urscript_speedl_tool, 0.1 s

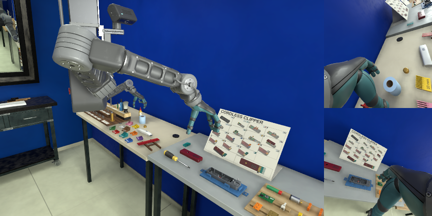R 170 317 740, 0 100 0, 92 0 39, 96, tips 15 -12 123, 21 106 124, 4 106 125, -13 107 122. L -187 524 1704, -1 100 -1, -100 -1 7, 77, tips 15 -1 124, 24 -92 125, 6 -93 125, -10 -40 66. Base. Camera 1534, 1 30 95, 100 -3 0

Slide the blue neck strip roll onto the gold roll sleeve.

speedl(in_tool([0.000, 0.000, 0.000, 0.00, 0.00, 0.00]), a=5) # right
rq_move(0) # right
set_thumb([0.000, 0.000, 0.000]) # right
set_index([0.000, 0.000, 0.000]) # right
set_middle([0.000, 0.000, 0.000]) # right
set_ring([0.000, 0.000, 0.000]) # right
speedl(in_tool([0.036, -0.082, 0.149, -0.01, 0.01, 0.15]), a=5) # left
rq_move(51) # left
set_thumb([0.000, 0.000, 0.000]) # left
set_index([0.000, 0.000, 0.000]) # left
set_middle([0.000, 0.000, 0.000]) # left
set_ring([0.000, 0.000, 0.000]) # left
set_base([0.000, 0.000, 0.00])
